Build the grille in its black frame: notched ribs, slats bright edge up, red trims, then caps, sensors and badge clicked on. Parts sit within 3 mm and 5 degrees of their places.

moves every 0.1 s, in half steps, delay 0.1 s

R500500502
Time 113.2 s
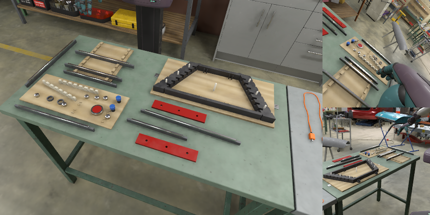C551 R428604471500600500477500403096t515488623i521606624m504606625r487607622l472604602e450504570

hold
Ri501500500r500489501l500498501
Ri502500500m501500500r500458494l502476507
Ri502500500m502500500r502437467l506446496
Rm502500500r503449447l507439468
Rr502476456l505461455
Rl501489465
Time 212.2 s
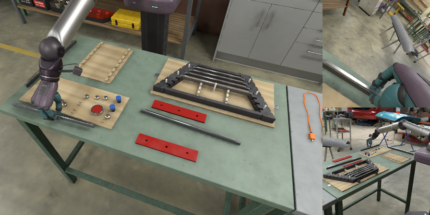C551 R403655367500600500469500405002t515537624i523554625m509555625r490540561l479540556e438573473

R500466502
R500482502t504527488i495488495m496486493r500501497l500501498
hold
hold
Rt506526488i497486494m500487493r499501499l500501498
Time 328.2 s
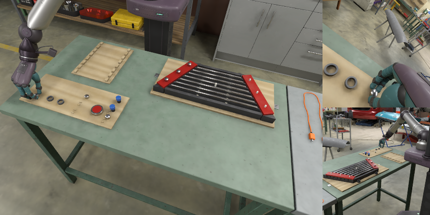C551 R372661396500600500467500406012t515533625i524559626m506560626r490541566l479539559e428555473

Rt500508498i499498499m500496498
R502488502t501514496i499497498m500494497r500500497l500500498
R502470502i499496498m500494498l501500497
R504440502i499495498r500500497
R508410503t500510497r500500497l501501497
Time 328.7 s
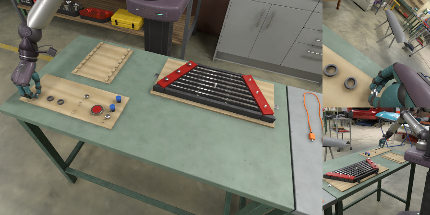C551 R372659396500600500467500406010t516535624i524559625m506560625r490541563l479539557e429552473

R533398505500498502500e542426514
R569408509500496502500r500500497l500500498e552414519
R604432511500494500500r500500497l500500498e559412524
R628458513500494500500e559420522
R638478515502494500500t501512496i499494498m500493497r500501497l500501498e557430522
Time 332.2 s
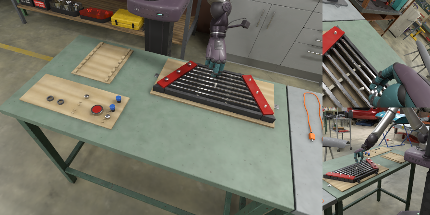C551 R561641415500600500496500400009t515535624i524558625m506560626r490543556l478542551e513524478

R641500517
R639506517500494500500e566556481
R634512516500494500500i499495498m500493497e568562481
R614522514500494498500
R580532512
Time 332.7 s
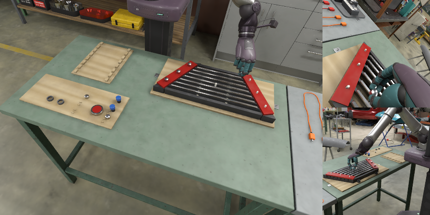C551 R590642419499600500501500400009t515535624i524558625m506560626r490543556l478542551e527535475

R547532509t500511497
hold
hold
hold
hold
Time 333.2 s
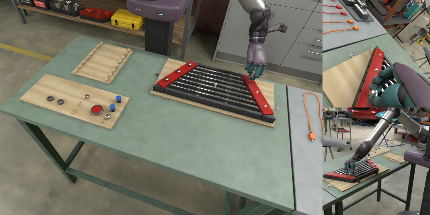C551 R599647420500600500502500400009t515535625i524557625m506560626r490543556l478542551e531539474

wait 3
R496500502
hold
R496498502
hold
Rt500510497i499497499
hold
hold
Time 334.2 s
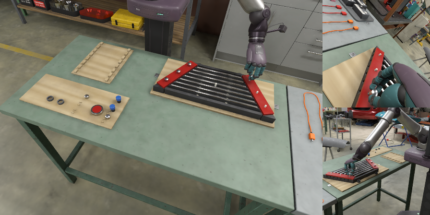C551 R598647420500600500502500400009t515534625i524558625m506560626r490543556l478542551e531539474

R500500500
R502502500
R502506500
R500510500
R498512502
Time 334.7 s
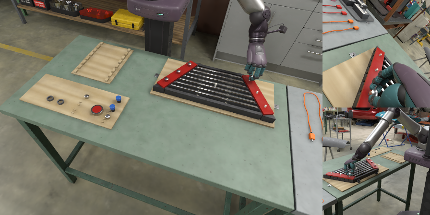C551 R599648419500600500502500400009t515534625i524558625m506560626r490543556l478542551e531540474

R498514502
R498510502
hold
hold
hold
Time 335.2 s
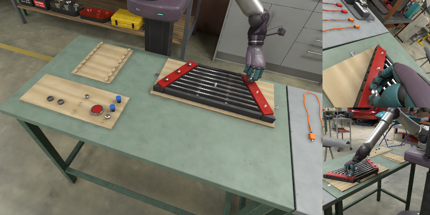C551 R599650419500600500502500400009t515534625i524558625m506560626r490543556l478542551e532541473

Rt500507498i499497499m500495498
Rt500502500i500499500m500499500
Rt500499500i500501500m500501500
Rt500497500i500504500m500504500
Rt500495500i500506500m500505500
Rt500490499i500511500m500510499r500500503l500499504
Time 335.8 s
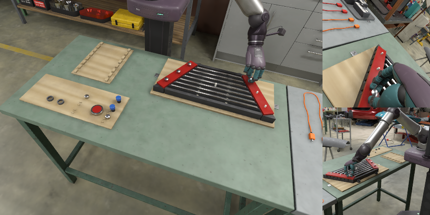C551 R599650419500600500502500400016t515531625i524562625m506563626r490543556l478542551e532541473

Rt500493499i500508500m500506499r500499504l500499503
Ri500504500r500498507l501498506
Rl501499504
Rr500500503l500500503
R498496502r500500502l500500502
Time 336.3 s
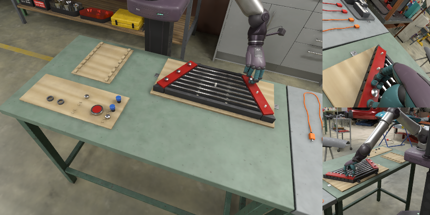C551 R599650419500600500502500400030t515524624i524569625m506569625r490541563l478540558e532541473

R498482504r500500502
R497472508
R490472521r500499501l501500501
R485484530
R485504530
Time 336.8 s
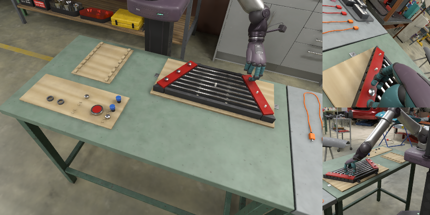C551 R598647421500600500502500400030t515524624i524569625m506569625r490540566l479539559e531538475

R488520523
R494530515
R495532511
R495530509i499497500
Ri499497500
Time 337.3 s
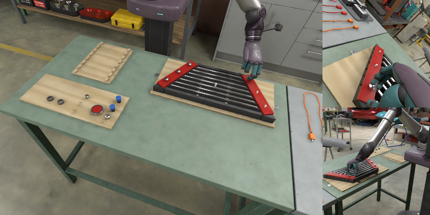C551 R597648423501600498502498400031t515524624i524571625m506569625r490540566l479539560e532537477

Ri499496500
hold
Ri499494500
Ri499497500m500501500
R491506509t500503500m500499500
R487482509t500506499m500497499r500500498l500500498e481490496
R460468502504498502500r500500497e462470498
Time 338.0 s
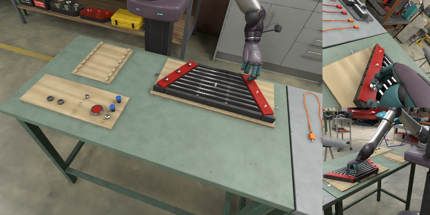C551 R597649423501600498502498400031t515526624i524573625m506569625r490540566l479539560e532537477

R421460494502496502500t500497501i499495500m500501501r500500501l500500501e440452500
R388462486502494500500m500503501l500500501
R370476484502492502500
R361488483502492502500
R359494483500492502500i500501500
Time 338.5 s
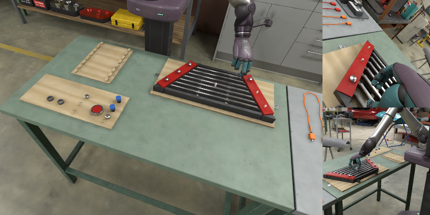C551 R578643421500600500506500400030t515524625i523569626m506570625r490540566l478539559e518526478

R357496483500492500500
R357498483500492500500
R355498483502492500500
R358498485502492500500
R358498485
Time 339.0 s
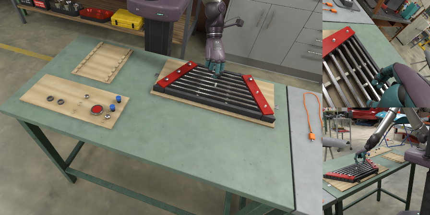C551 R549642416500600500512500401031t515524625i523570626m506570625r490540566l478539559e505519481

R358498485500492500500
R358498485500492500500
R357498483500492500500
R357498483502492500500
R357498483502492502500
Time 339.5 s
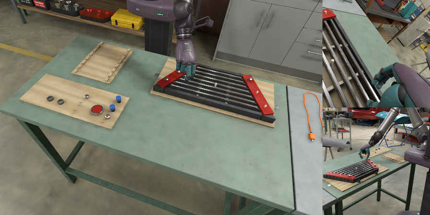C551 R520642412500600500517501401031t515524625i523570626m506570625r490540566l478539559e487516480

R357498483500492502500
R358498485500492500500
R357498483500492500500
R357498483500492500500
R357498483500492500500
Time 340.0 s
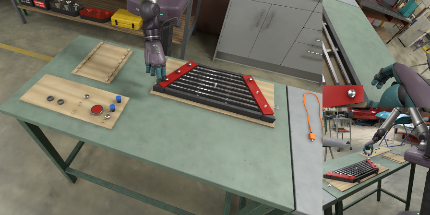C551 R491642408499600501523501403031t515524625i523570626m506570625r490540566l478539559e464518482

R357498483500492500500
R357496483500492500500
R357498483500492500500
R357498483500492500500
R357498483500492500500e461524496
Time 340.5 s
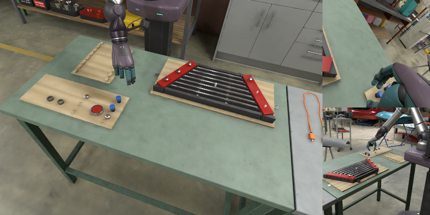C551 R462642403499600502529502404031t515524625i523570626m506570625r490540566l478539559e449522485

R357500483500492500500e467528489
R359502483500492500500e464534484
R364512484500492500500e454546483
R372528485
R398542491500496500500e459558472
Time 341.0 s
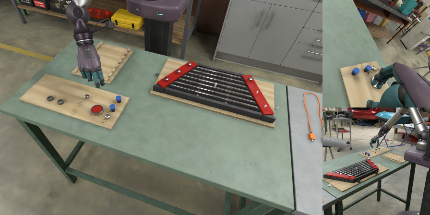C551 R433643399499600502534502406031t515524625i523570626m506570625r490540566l478539559e441530482

R431550495e469552471
R464542498
R486526499500498502500
hold
hold
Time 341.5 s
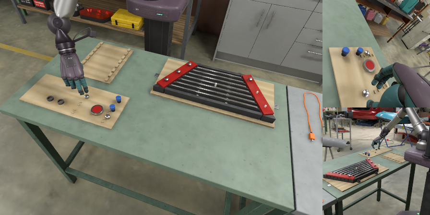C551 R422651397499600502536503407031t515524625i523570626m506570625r490540566l478539559e437537478

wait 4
R502498502
hold
hold
R506512497498500498500
R508526495496500498500
R508540495
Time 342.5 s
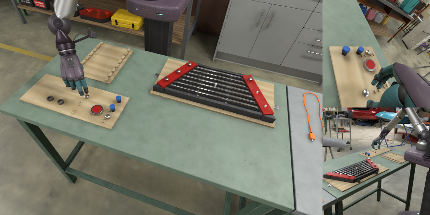C551 R422652397499600502536502407031t515524625i523570626m506570625r490540566l478539559e436538477

R506546495496500498500
R506540497
R504532500
R500520502
hold
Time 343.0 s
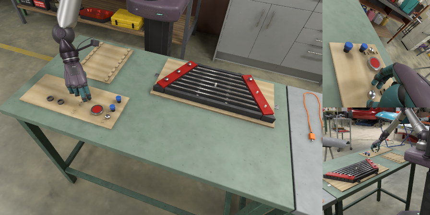C551 R423660396500600500536500407031t515524625i523570626m506570625r490540566l478539559e432544476

R500502502
hold
hold
R500498502t500506500i500494500m500495500
hold
Rt500506500i500494500m500495500
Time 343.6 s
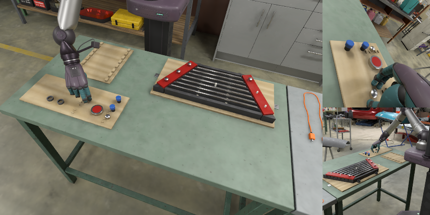C551 R423661396500600500536500407024t515528625i523566626m506567625r490540566l478539559e432544476

Rt500506500i500494500m500495500
Rt500505500i500494500m500495500
Rt500505500i500494500m500495500
Rt500506500i500494500m500495500
Rt500504498i500498499m500499499
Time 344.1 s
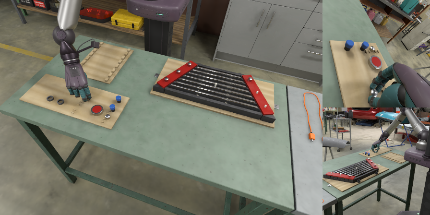C551 R423661396500600500536500407012t515533625i524559626m506561626r490540566l478539559e432544476

Rt500509497i499496498m500497498r500500498l501500499
Rt501515495i499494497m500495497r500500497l501500497
R500488502t501516495i499493497m500493497
R500470502t502515495r500500497e509482507
R504442502r500500497l501500498e519464512
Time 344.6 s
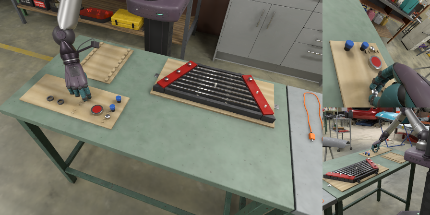C551 R423660396500600500536500407009t515535624i524558625m507561625r490540563l479539556e432543476

R508412503m499492497l501501498e534444519
R530400503500498500500i498493498r500500497l500500498e548434519
R567408503500494500500l500500498e558432518
R603432503502488500500r500501497l500500498e560442512
R627458503502486500500e555454506
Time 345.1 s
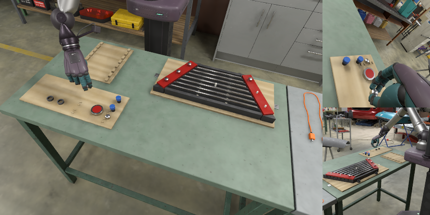C551 R432643396500600500539500408009t516535624i524558625m506561625r490540559l479540553e442530480

R637478502500484500500
R641490503500484500500r500501498l500501499
R641494503500484500500
R643498505500484500500e545484489
R643498505500484500500r500501499l500501499e543488487
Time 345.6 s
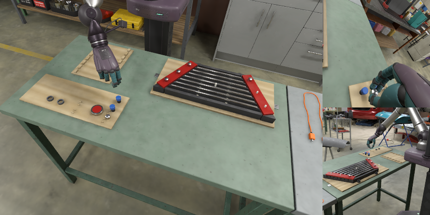C551 R461640397500600500549500413009t516535624i523558625m506561625r490541557l478541552e452524480

R643498505500482500500e545492485
R641498503500484500500e550492481
R643498503500484500500e554496478
R643498503500484498500
R643498505500484498500
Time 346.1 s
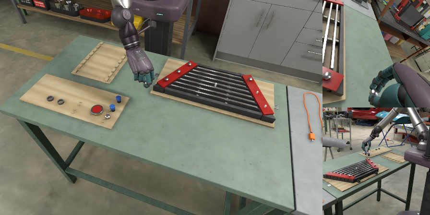C551 R490640397500600500559500419009t516535624i523558625m506561625r490542556l478542551e462523476

R641498505500484500500
R641498505500484500500
R641498503498484500500e574506478
R641498503498484500500e574508478
R641498505500484500500e578512480
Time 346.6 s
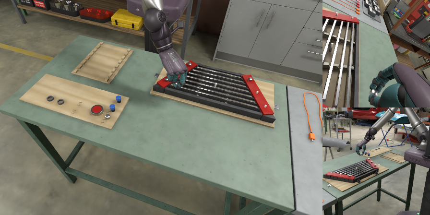C551 R520640398500600500568500426009t516535624i523558625m506561625r490542556l478542551e478523472

R641498505500484498500e587514483
R641500505500484498500e591516486
R643498503498484498500e593518488
R643498505498484500500e596522492
R641498505500484500500e602526497
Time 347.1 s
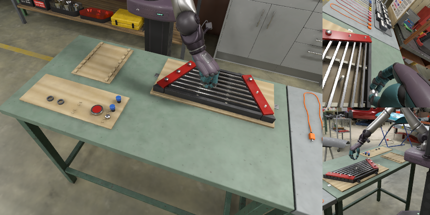C551 R549640398500600500576500435009t516535624i523558625m506561625r490542556l478542551e496526469

R641498505500484500500e609530503
R641496505500484500500e607534505
R643496505498484500500t501513496r499501500
R641498505498484500500
R637504504498484498500
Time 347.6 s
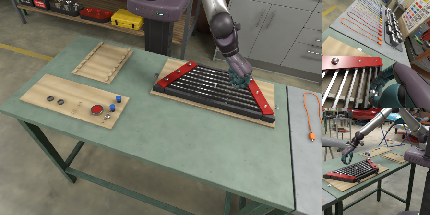C551 R579640399500600501583501444009t515535624i523558625m506560625r490543556l478542551e518533471

R633512504500484498500
R613522504500488498500
R581532505500490500500
R547530503
R520520502
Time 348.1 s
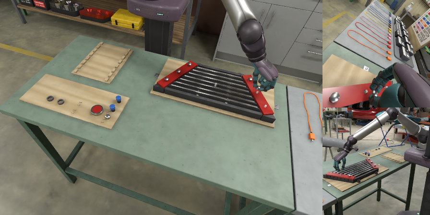C551 R600645399499600501587501451009t515535624i523558625m506560625r490543556l478542551e532545471

hold
R500500502498500498500
hold
R498498502
hold
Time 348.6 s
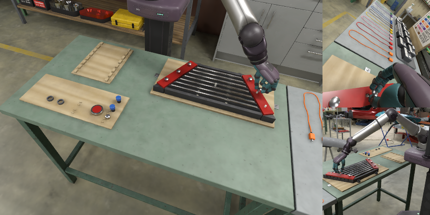C551 R601646399500600500587500451009t515535624i523558625m506560625r490543556l478542551e532546470

hold
hold
R496498504
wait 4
R499498506
R497502510
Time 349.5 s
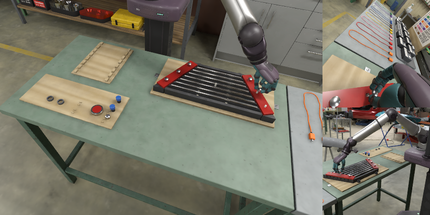C551 R601646399500600500587500451009t515535624i523558625m506560625r490543556l478542551e532545470

R497504512
R497508512
R499510508
R498512504
R498514502
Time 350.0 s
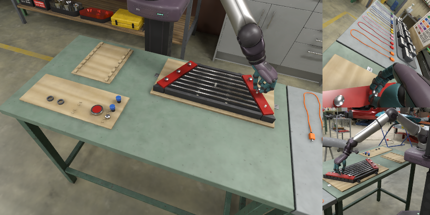C551 R601648401500600500587500451009t515535624i523558625m506560625r490543556l478542551e532545470

R498510502
hold
R498504504
hold
hold
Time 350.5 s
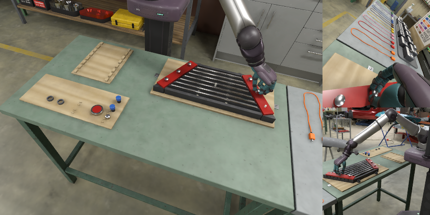C551 R601650401500600500587500451009t515535624i523558625m506560625r490543556l478542551e532546470

hold
Rt500508498i499495499m500495498
Rt500501500i500499500m500499500
Rt500498500i500502500m500502500
Rt500497500i500504500m500504500
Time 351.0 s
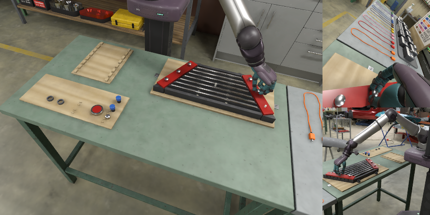C551 R601650401500600500587500451012t515534625i524559626m506562626r490543556l478542551e532546470

Rt500492500i500508500m500508500r500499501l500499501
Rt500491500i500509500m500509500r500498504
R498498502m500505500l501498505
Rt500497500m500501500r500499507l501499503
Rm500498500l501499506
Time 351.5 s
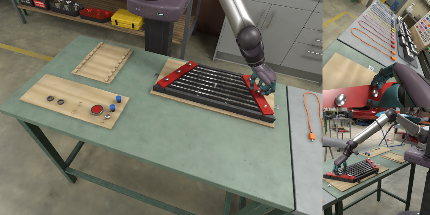C551 R601650401500600500587500451030t515525625i524569626m506570625r490541561l478540555e532546470

Rr500500504
R498492502r500500502l500499504
R496480502r500500502
R488470503
R474474503
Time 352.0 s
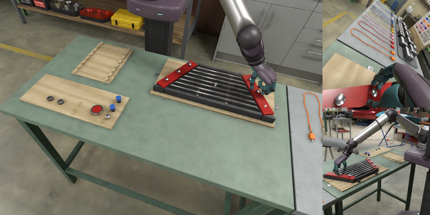C551 R600648401500600500587500451030t515524625i524569626m506569625r490540566l478539560e532545470

R466488504
R468510503
R478522502
R488530501
R490532503i500497500
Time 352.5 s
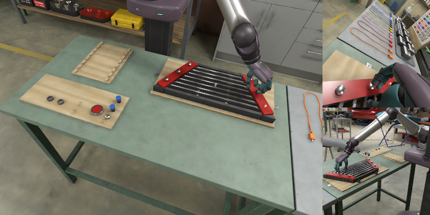C551 R596648401501600499587499451031t515524625i524572626m506569625r490540566l478539560e528543469

R490530503
Ri499496500
R490530505
hold
Ri499496500
Ri499496500
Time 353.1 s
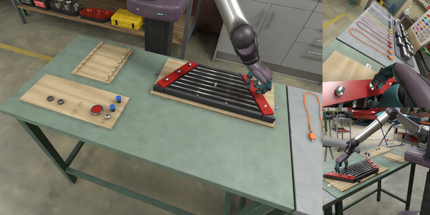C551 R596648400503600499587497451030t515524625i524570625m506569625r490540566l478539560e527544468

R488532505
R488536505i499496500
R488536505i499493500
R487540505
R498498500500500500500i499493500
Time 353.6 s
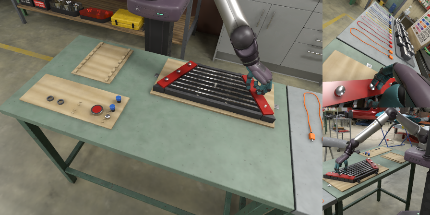C551 R597649400503600499587497451030t515524625i524571625m506569625r490540566l478539560e528544468

hold
hold
Ri499495499
hold
R494504503
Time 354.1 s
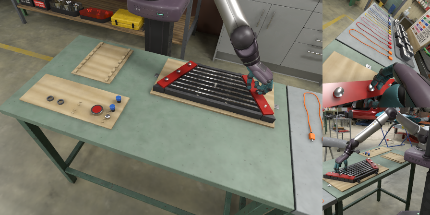C551 R597648400504600499587496451029t515524625i524568626m506569625r490540566l478539560e527544468

R494502503t500499500i499497499m500501500
R490486501
R484464500i499497499
R453454495500498502500i499497499
R421456490500496500500i500501500e445460496
